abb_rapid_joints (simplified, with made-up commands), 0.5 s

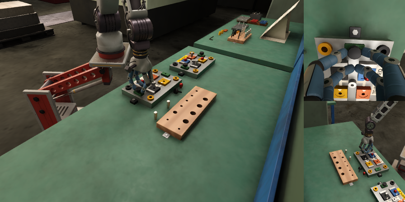R joints 61 25 123 0 32 150, 495 -390 59, 0 1 -100, -85 52 1, 26, tips 18 -20 146, 18 21 147, -18 7 142, -18 -7 142. Torso joints 414. Base. Camera 553 -1070 503, -1 79 -61, 100 3 2
MoveAbsJ [61.3,25.4,123.2,0.4,31.9,149.9], v10, fine, tool0;
g_MoveTo 25.8;
Set_thumb [18.0,-20.4,146.5];
Set_index [18.4,21.4,147.0];
Set_middle [-18.4,7.2,141.9];
Set_ring [-18.4,-7.3,141.8];
Set_torso [414.5];
Set_base [0.0,0.0,0.0];

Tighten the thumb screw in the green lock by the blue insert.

MoveAbsJ [63.6,24.6,124.8,0.5,31.1,81.9], v40, fine, tool0;
g_MoveTo 37.6;
Set_thumb [18.1,-27.2,146.5];
Set_index [18.4,26.4,146.4];
Set_middle [-18.4,22.5,145.6];
Set_ring [-18.4,-22.5,145.6];
Set_base [0.1,0.0,0.0];
